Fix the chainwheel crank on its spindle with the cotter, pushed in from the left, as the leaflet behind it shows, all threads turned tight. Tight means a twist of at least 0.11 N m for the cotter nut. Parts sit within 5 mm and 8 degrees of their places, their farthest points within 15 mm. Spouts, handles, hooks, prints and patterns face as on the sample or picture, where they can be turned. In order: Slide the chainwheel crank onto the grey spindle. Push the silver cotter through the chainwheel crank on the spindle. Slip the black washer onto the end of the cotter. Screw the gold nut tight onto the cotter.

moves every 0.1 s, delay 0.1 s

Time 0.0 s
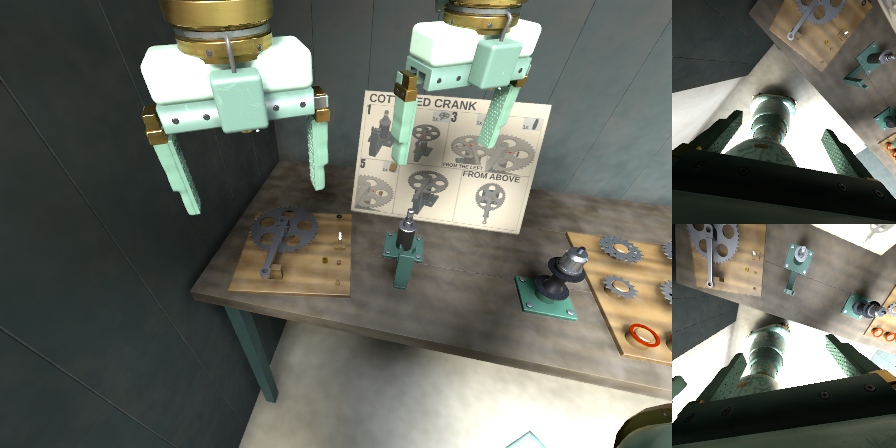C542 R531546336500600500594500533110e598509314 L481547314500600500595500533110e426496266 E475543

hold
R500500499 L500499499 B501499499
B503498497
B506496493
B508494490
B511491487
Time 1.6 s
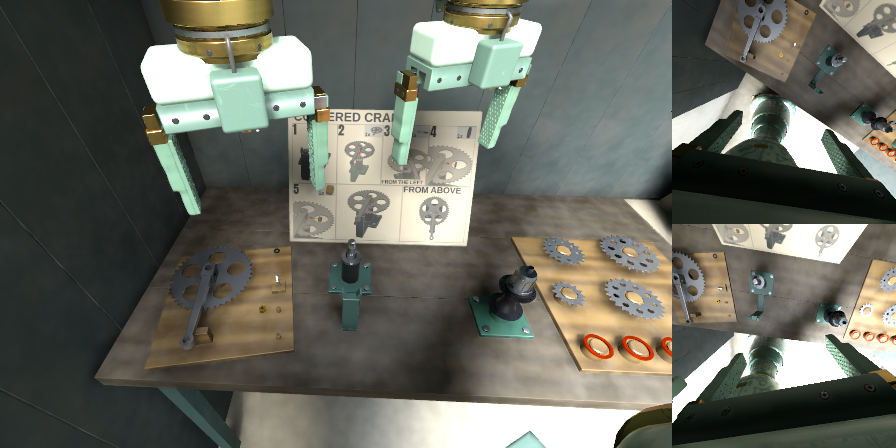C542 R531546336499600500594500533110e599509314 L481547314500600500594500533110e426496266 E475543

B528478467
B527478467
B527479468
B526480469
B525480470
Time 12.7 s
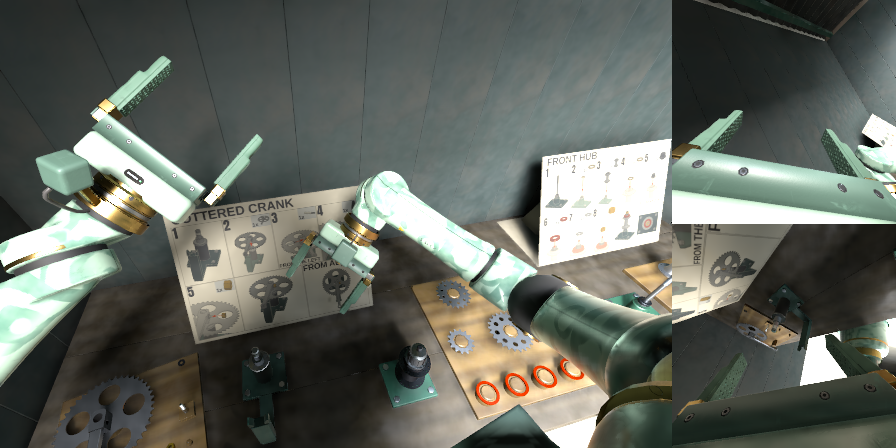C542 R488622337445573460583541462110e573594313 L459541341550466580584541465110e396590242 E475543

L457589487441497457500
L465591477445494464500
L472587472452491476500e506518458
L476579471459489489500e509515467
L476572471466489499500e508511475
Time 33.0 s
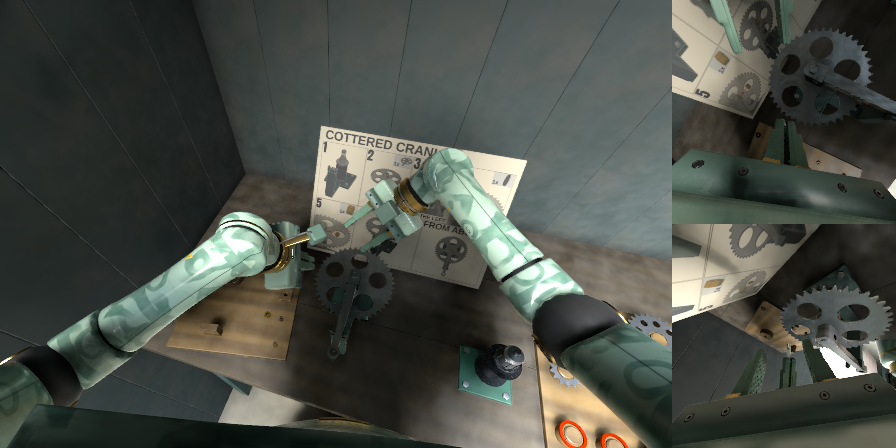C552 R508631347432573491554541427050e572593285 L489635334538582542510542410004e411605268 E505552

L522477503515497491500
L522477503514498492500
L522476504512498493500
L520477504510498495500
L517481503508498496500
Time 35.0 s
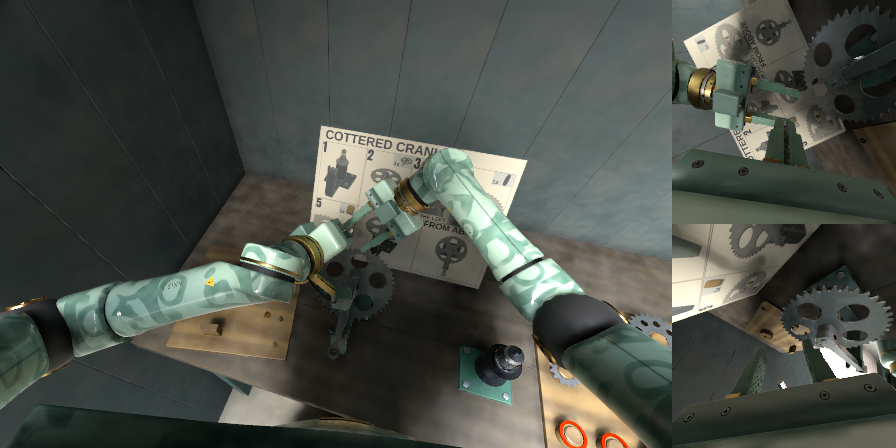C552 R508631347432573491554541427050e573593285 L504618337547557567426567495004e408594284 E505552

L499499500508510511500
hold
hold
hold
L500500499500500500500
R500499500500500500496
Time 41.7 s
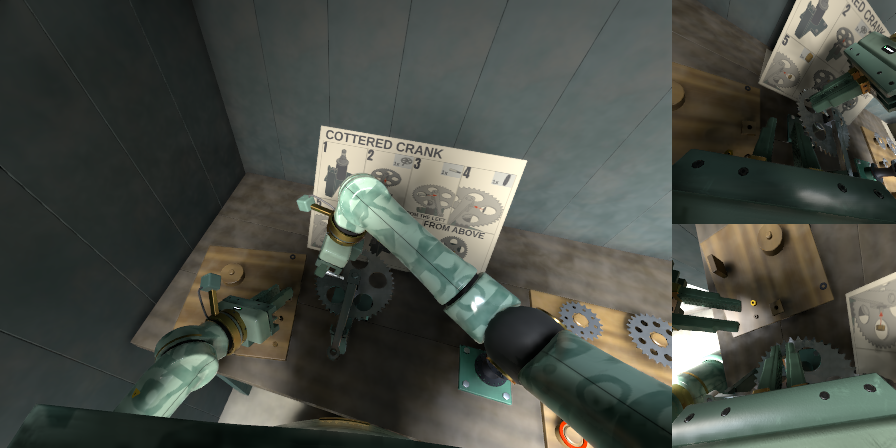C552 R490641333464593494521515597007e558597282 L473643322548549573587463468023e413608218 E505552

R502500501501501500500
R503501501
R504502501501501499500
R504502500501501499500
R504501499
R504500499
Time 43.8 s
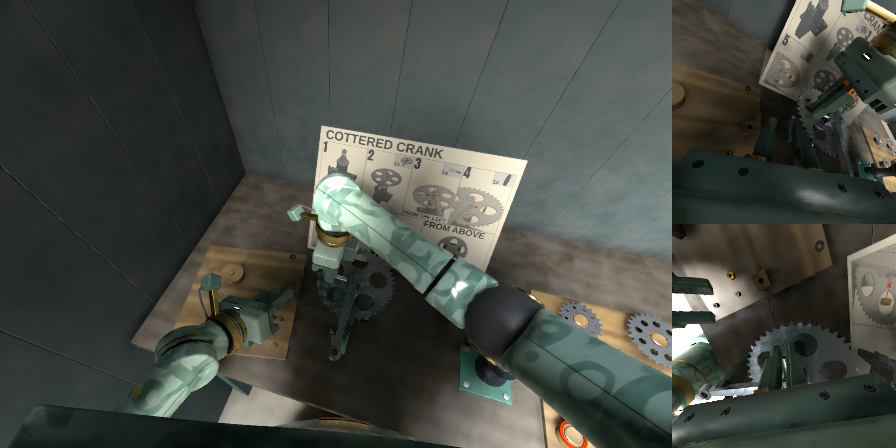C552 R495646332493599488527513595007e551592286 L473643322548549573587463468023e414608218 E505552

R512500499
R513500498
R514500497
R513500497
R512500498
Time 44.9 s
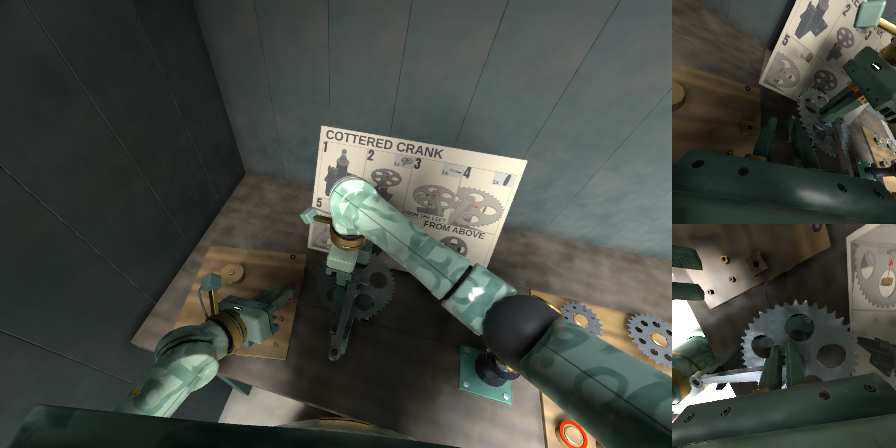C552 R502646330493599488527513595007e557594285 L473643322548549573587463468023e414608218 E505552

R501499501
R500499500
hold
R500499499
R500494500
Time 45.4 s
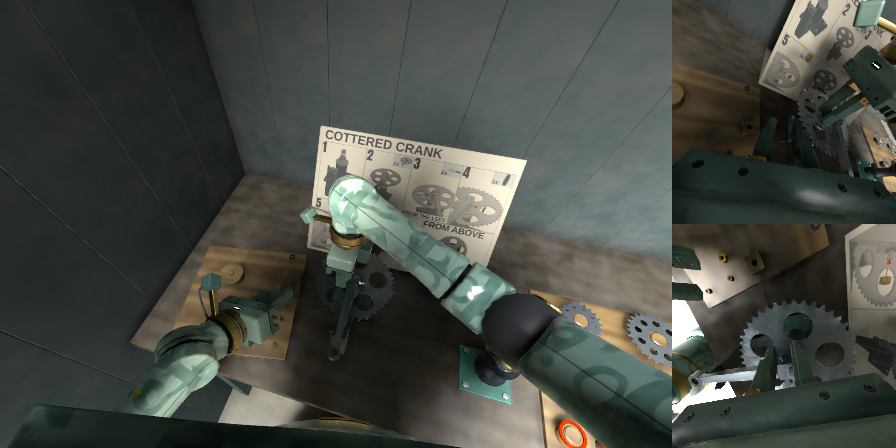C552 R502646330494599488527513595020e557594285 L473643322548549573587463468023e414608218 E505552

R501487500
R503479499
R508474496501499500504
R522477491504497500500
R536485484506495500508e541510486
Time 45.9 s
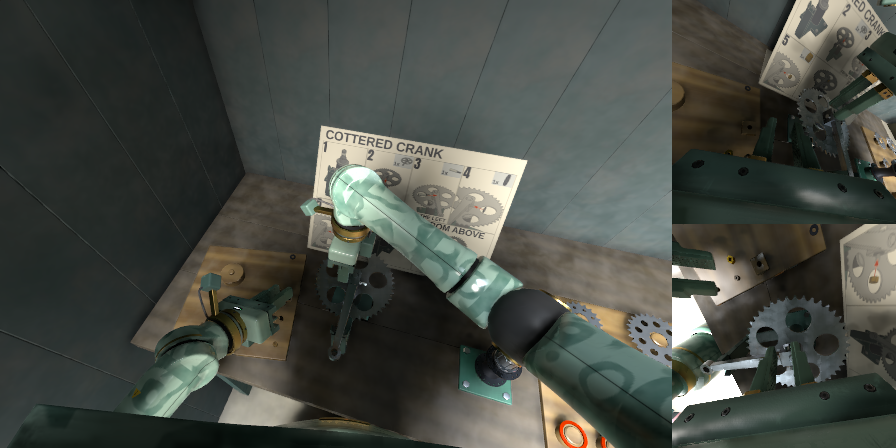C552 R504637329494599490526511596025e563593286 L473643322548549573587463468023e414608218 E505552

R545491480507494500500e548511479
R547492479507493500503e549508476
R544493480507493500500e546505476
R539494481506494500500e540503476
R529496486504496499500e529500482
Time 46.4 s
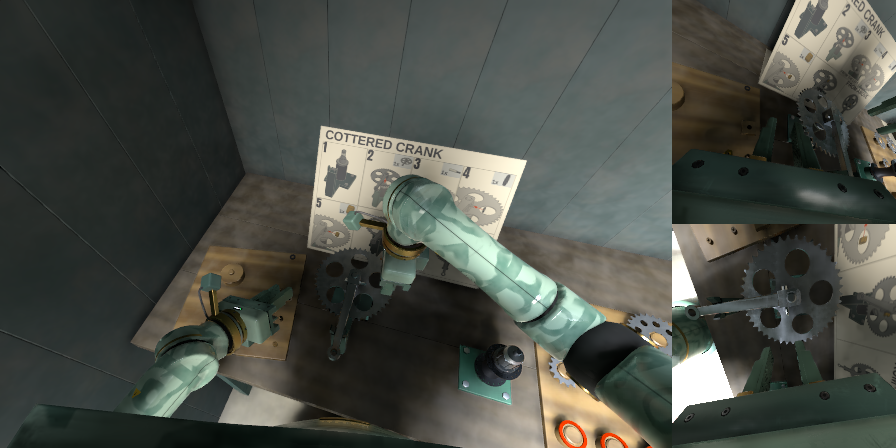C552 R527631320493600503515498599031e587597274 L473643322548549573587463468023e413608218 E505552

R519497491502497499500e517499488
R509499496e508499494
hold
hold
hold
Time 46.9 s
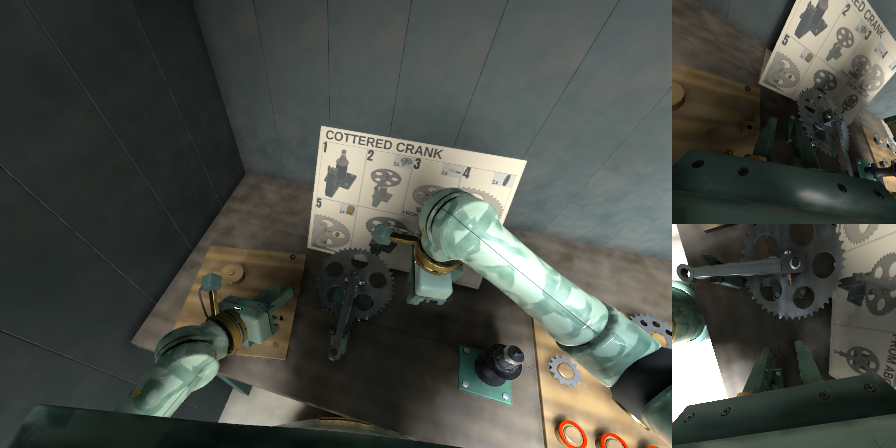C552 R534631317494600506512495599031e592597271 L473643322548549573587463468023e413608218 E505552

B500500501
B500500507
B500501519
B499501532
B499502545
B499502557
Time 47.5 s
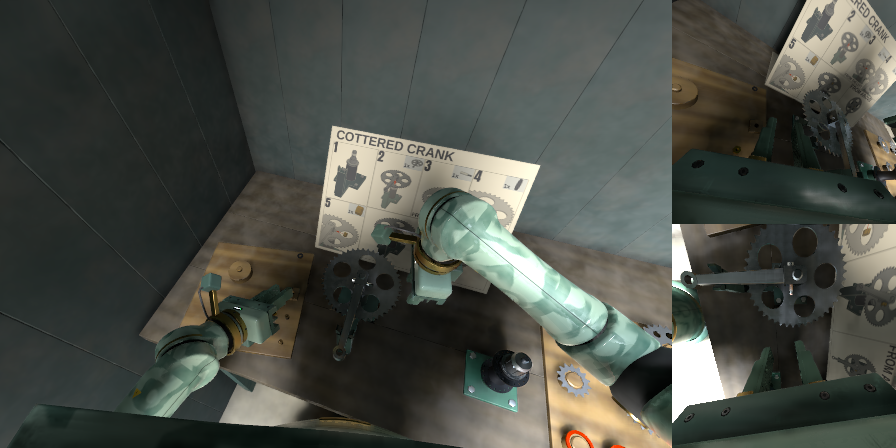C552 R534631317494600506512495599031e591597272 L473643322548549573587463468023e413608216 E505552

B499503566
B499503572
B499503576
B499503577
B499503576
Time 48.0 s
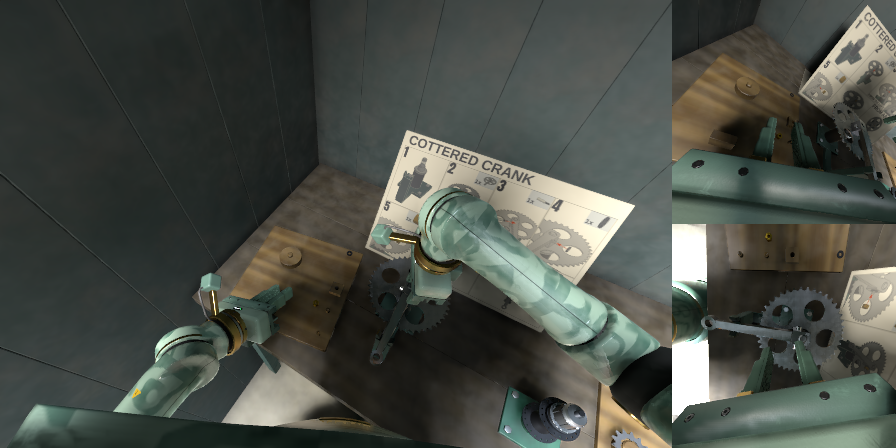C552 R534631317494600506512495599031e590597273 L473643322548549573587463468023e414608215 E505552

B499503572
B499502565
B499502556
B499502545
B499502533
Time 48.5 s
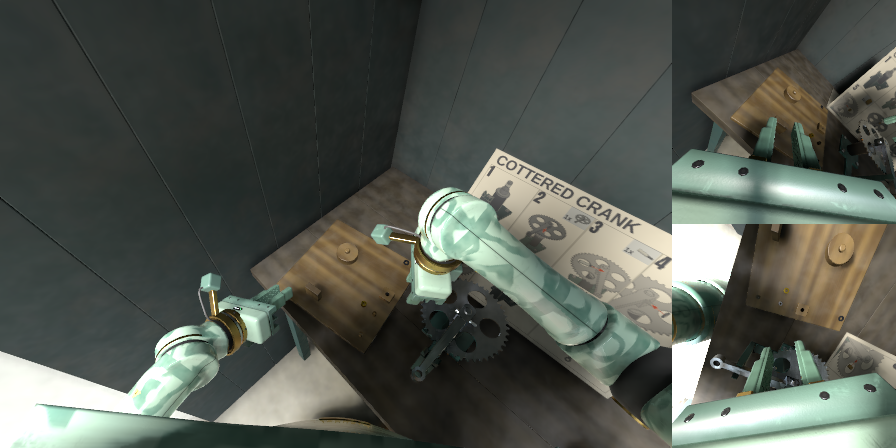C552 R534631317494600506512495599031e591597272 L473643322548549573587463468023e413608217 E505552

B500501520
hold
hold
hold
hold
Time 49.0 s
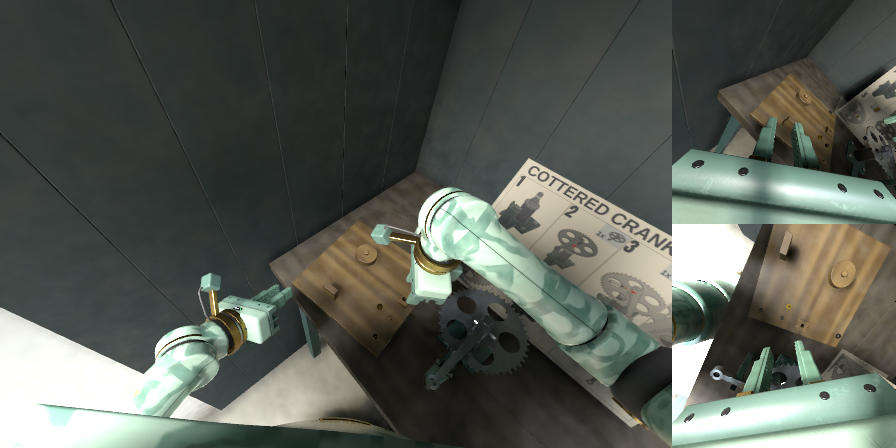C552 R534631317494600506512495599031e592597271 L473643322548549573587463468023e413608218 E505552

hold
R502502503500499498500 L500501499500502502500
R504505506500498494500 L500502499499504505500
R507509511501496490500 L499504498498507510500
R509512516501494486500 L499505497497509513500
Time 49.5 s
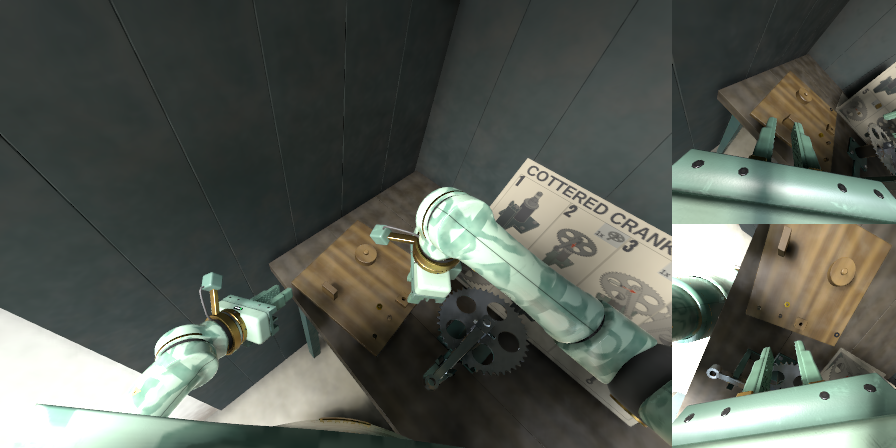C552 R535632318499600506510494599031e590597273 L473644322548552571588467465023e411608220 E505552

R512514518501493484500 L499505497497511515500
R512515519501493483500 L498506497497511516500
R512515519501493483500 L498506497497511516500
R511514520501493483500 L498506496496511516500
R511514520501493483500 L498506496496511516500
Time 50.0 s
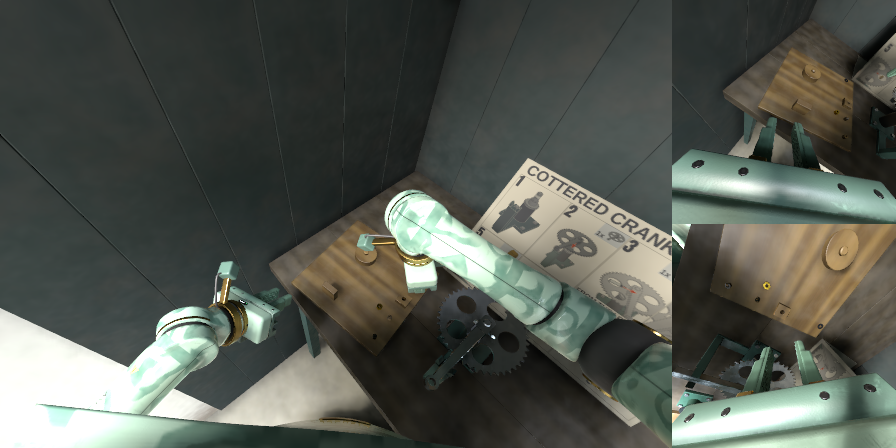C552 R540640328527596509495492600031e582595280 L472647320544568558585489449023e406608230 E505552

R511514520501493483500 L498505497497511516500
R512514519501493483500 L497505497497512516500
R511513519501493484500 L497505497496512516500
R511513520501492484500 L497506497496511516500
R511513520502492483500 L498505497497511515500
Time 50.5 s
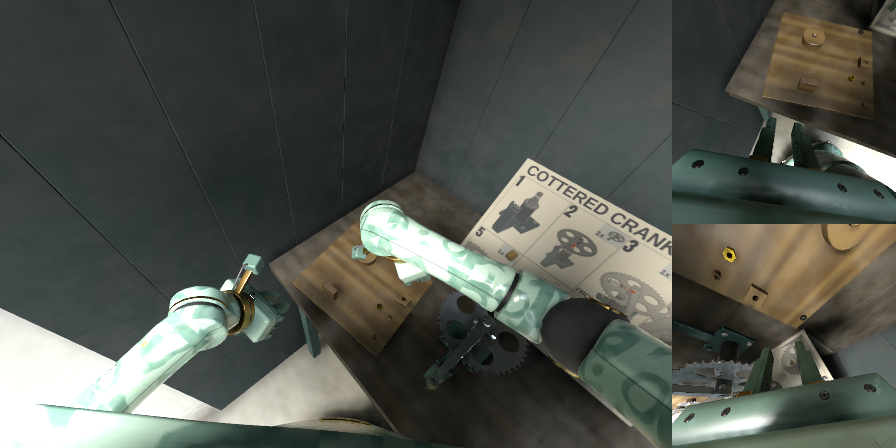C552 R546648339554583515480495598031e572593286 L471650318532583545573508432023e405608240 E505552

R511514519502493484500 L498505497497511515500
R510514518501493485500 L497505497497511516500
R511518516501494488500 L496505497496511516500
R511521512501496492500 L496504497496511516497
R510519508 L497503498497511515500
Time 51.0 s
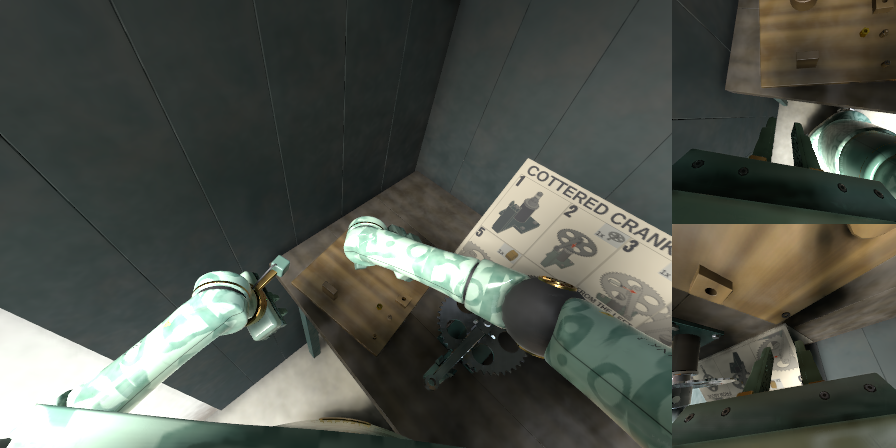C552 R552657348572565524468500595031e559590289 L469653317515593535553522418021e409609249 E505552

R506514504 L497503498497510515500
R503508501 L497503498498508512500
R501503499500500500500 L498502499499505508500
R500500499
L500500499499501501500
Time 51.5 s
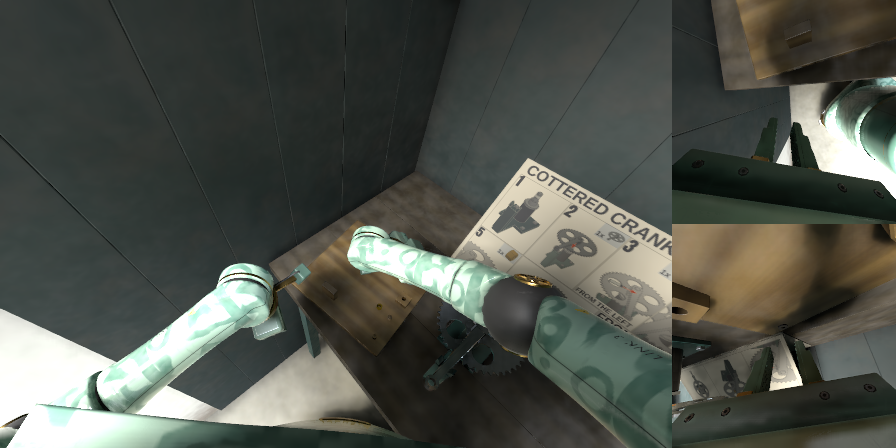C552 R555662350573564525467500595031e556590289 L468654316501595530536528411020e413610253 E505552

hold
L500499500500500500500
R501500500
R503500498 B500500503
R507499496500501500500 B500500507
R511499494500503500500 B500500512
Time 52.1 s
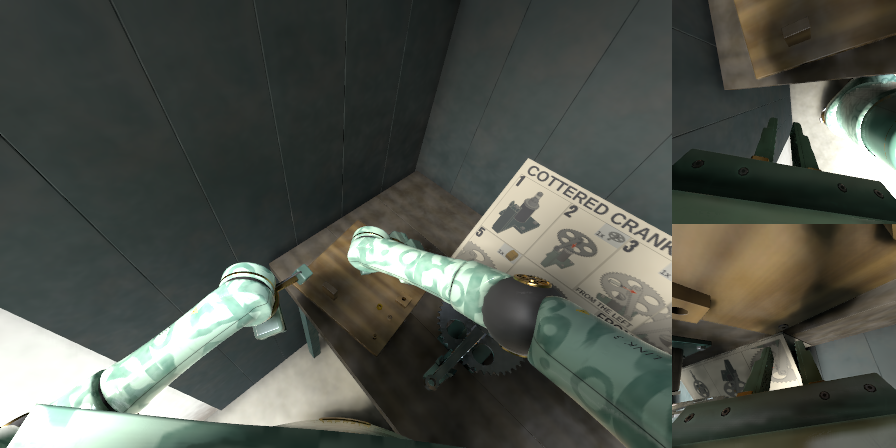C552 R555662350573564525467500595031e558590289 L468654316501596529535527410020e413610253 E505552

R514499493500504500500 B500500516
R515500492500504500500 B500500519
R516500491500504500500 B500500519
R516500491500504500500 B500500519
R515500492500503500500 B500500517
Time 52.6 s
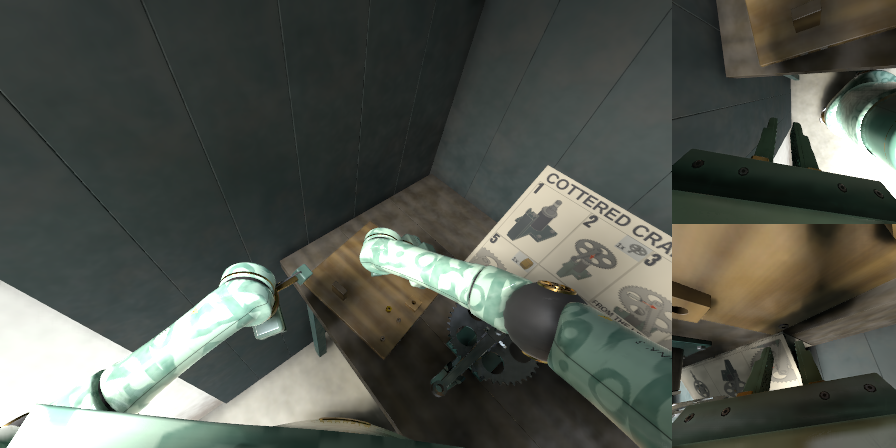C552 R563662346574564520474500597031e566592288 L468654316501596529535527410020e413610252 E505552

R511499494500502500500 B500500514
R507499496500502500500 B500500509
R504500497
hold
hold
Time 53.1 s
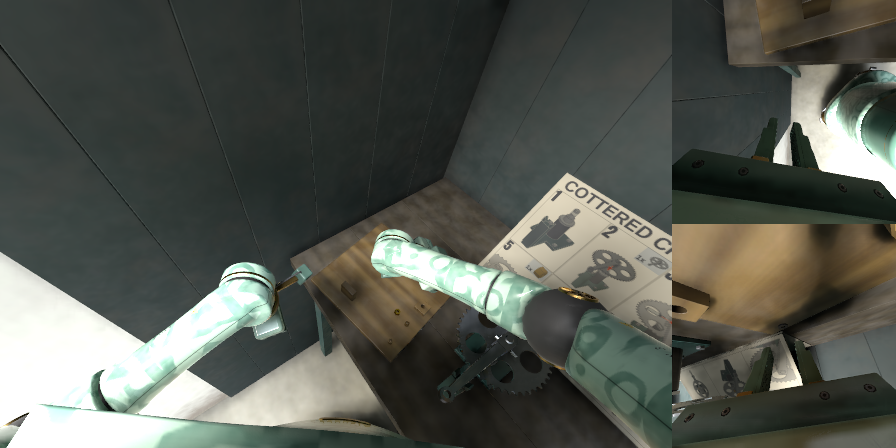C552 R568662344575564517477500597031e570593286 L468654316501596529535527410020e413610253 E505552

hold
R501505502500500500495
R502511504500500500492
R502513504
R501512503
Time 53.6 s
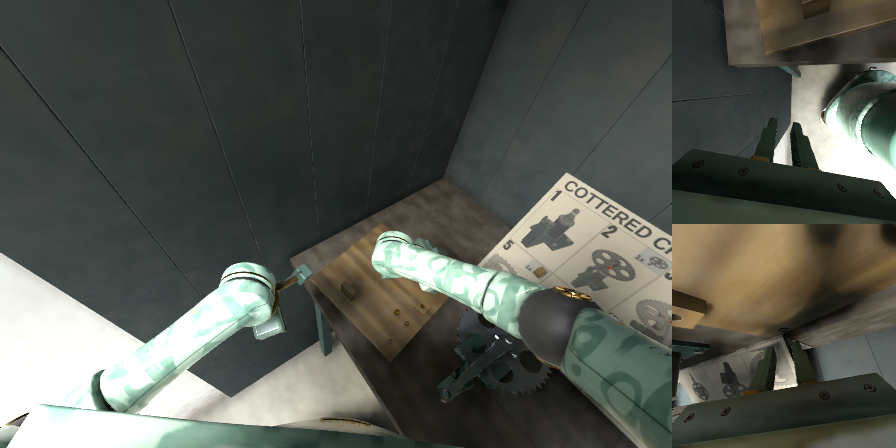C552 R568665345575564517477500597023e566592287 L468654316501596529535527410020e413610253 E505552

R501511502
R500508501
R500504500
hold
hold
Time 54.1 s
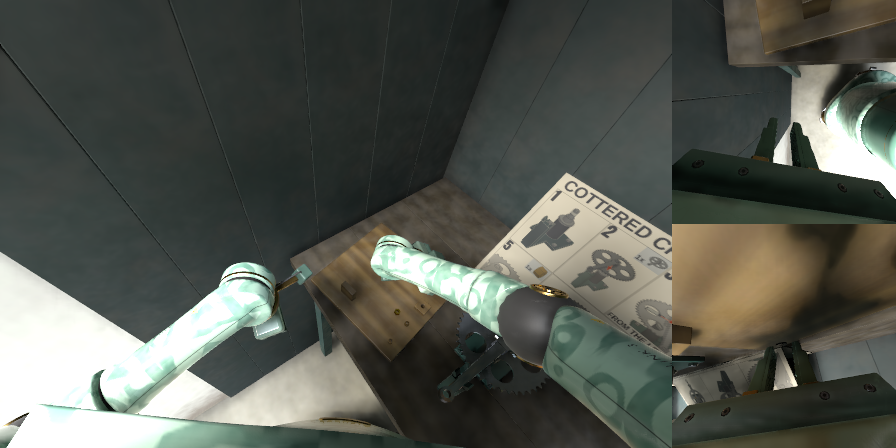C551 R568668346575564518477500597023e562592287 L468654316501596529535527410020e413610253 E505552

R500501499
R500500499499500501496
R501500499
R501500499500500500496
hold
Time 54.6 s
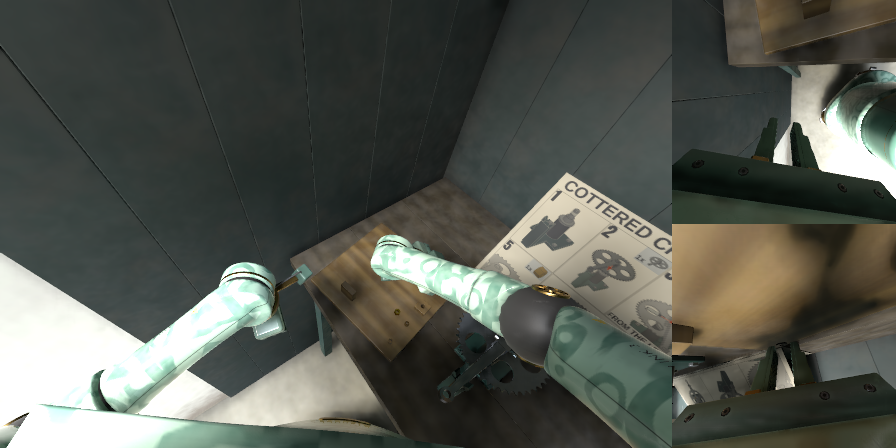C552 R568668346575564518477500597015e562593287 L468654316501596529535527410020e413610253 E505552

R500500499500500500496
hold
R500500500500500500496
hold
hold
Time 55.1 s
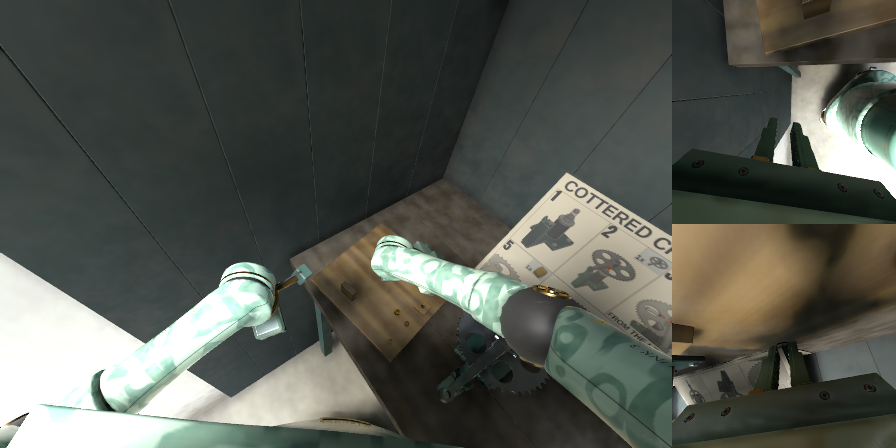C552 R568668346575564518477500597014e562593287 L468654316501596529535527410020e413610253 E505552

R500494500500500501504
R499487499
R495475498
R489466496500501501500
R485466492500502505500
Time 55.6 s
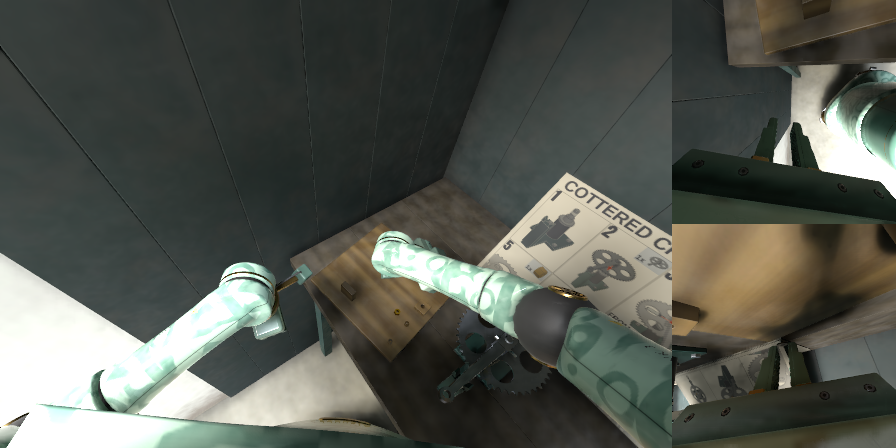C552 R566661345574565518477499597014e570592286 L468654316501596529535527410020e413610253 E505552

R483472487500504510500e519502494
R482479482500506514500
R481483480500506517500
R481486480500506518500
R481486480500507518500
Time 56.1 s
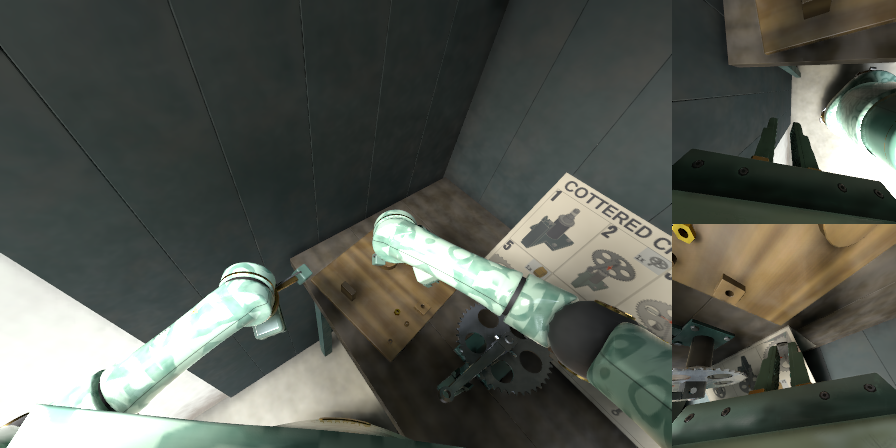C552 R557648337558581513485495599014e580595281 L468654316501596529535527410020e413610253 E505552

R481485480500507518500
R480485480500507518500e513503490
R479485480500506518500e518496496
R479485480499506518500e519493497
R479485480499507519500e517496494
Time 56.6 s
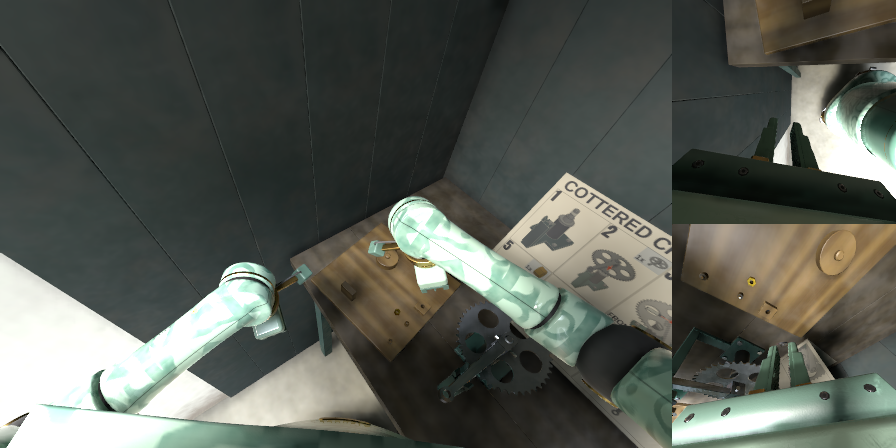C552 R547640327530595509498491600014e588595276 L468654316501596529535527410020e413610253 E505552

R479484480499507519500e514501490
R480484480500506518500
R481485481500506517500
R485488486500505514500
R490492491499503509500
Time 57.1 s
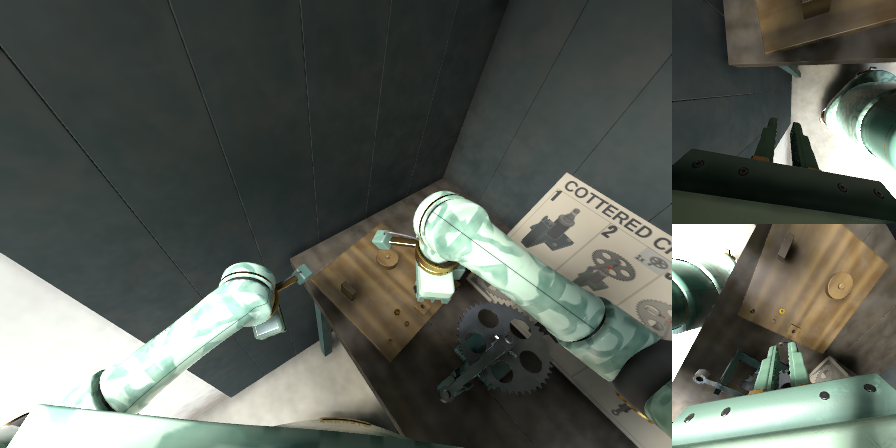C552 R537632317500600507512493599014e594596271 L468654316501596529535527410020e413610253 E505552

R494496495499501504500
hold
hold
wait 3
R500501500
hold
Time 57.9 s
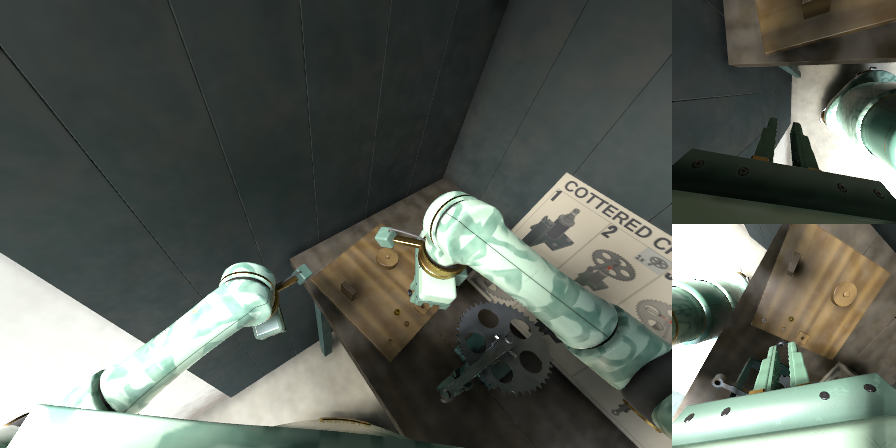C552 R535631315494600506514495599014e594597270 L468654316501596529535527410020e413610253 E505552

R500500500
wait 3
B500500494
B500499483
B500499469
B501498457
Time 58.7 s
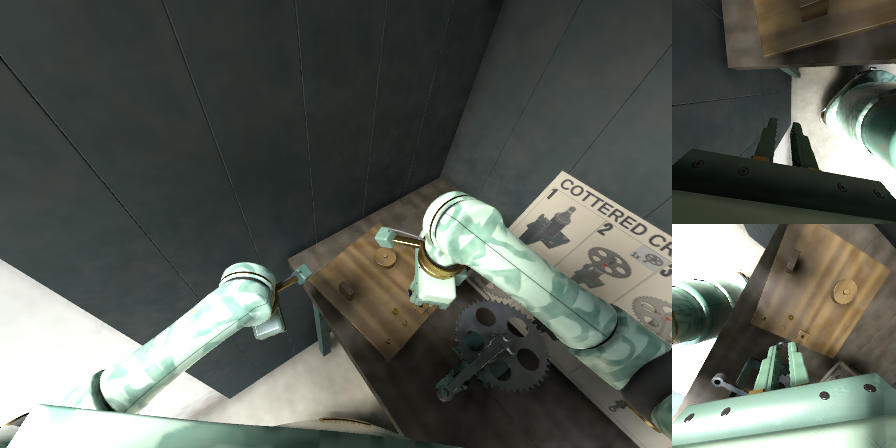C552 R535631315494600506514495599014e595597269 L468654316501596529535527410020e414610254 E505552

B501498446
B501497438
B500497430
B500496424
B500496421
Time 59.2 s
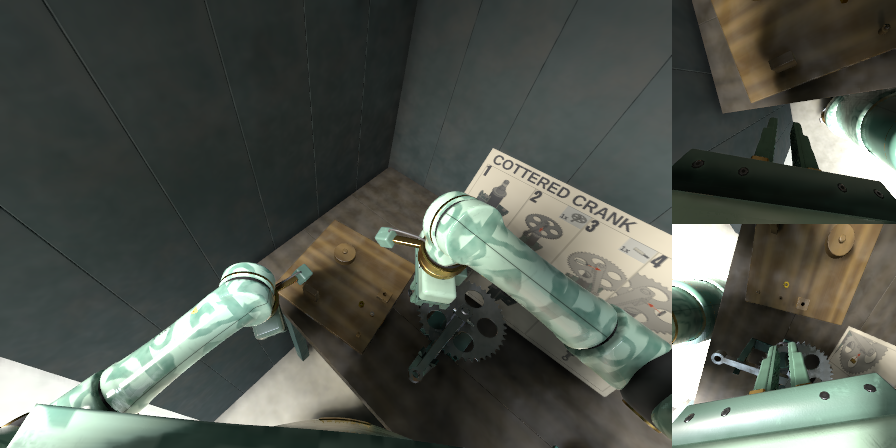C552 R535631315494600506514495599014e596597267 L468654316501596529535527410020e414610255 E505552

B501496421
B501497423
B501497426
B500497431
B500497439
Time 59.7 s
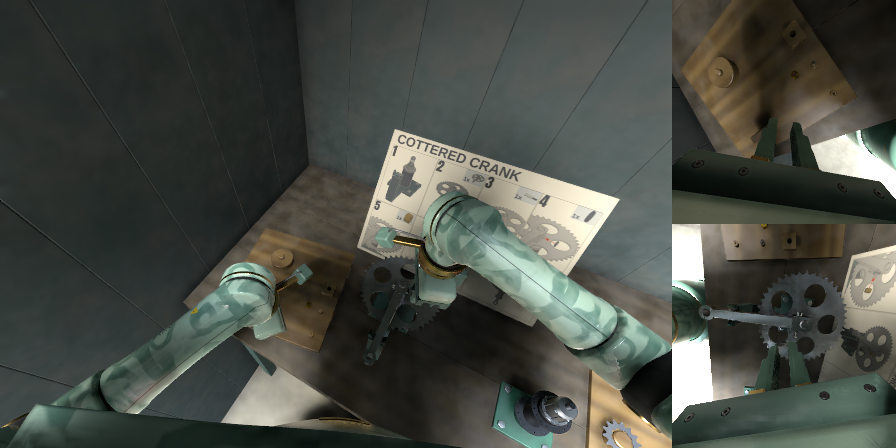C552 R535631315494600506514495599014e595597268 L468654316501596529535527410020e414610255 E505552

B500498449
B501498459
B501499471
B500499485
hold
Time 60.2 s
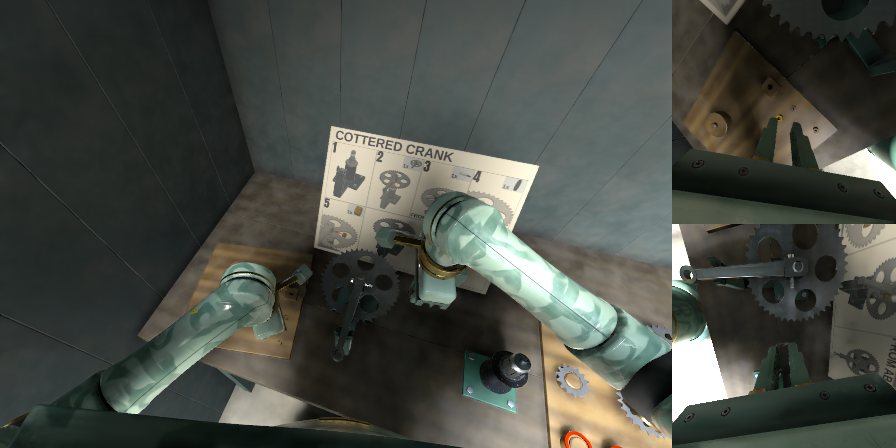C552 R535631315494600506514495599014e594597270 L468654316500596529535527410020e413610253 E505552

hold
hold
hold
hold
hold
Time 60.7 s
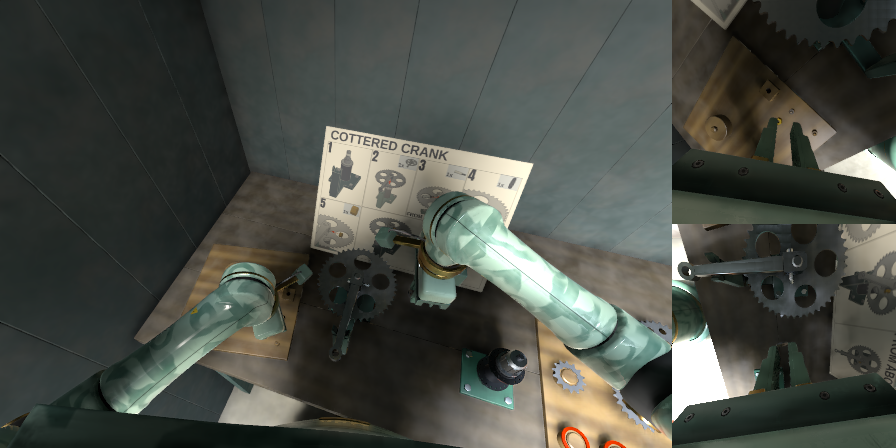C552 R535631315494600506514495599014e594597270 L468654316501596529535527410020e413610253 E505552

R498501501500501503500 L504498501499502499500
R495503502501501506500 L509496503498505499500
R491506505502502510500 L517492507497510498500
R488507507502503514500 L524489509496514497500
R487508508503504517500 L528488510495516496500
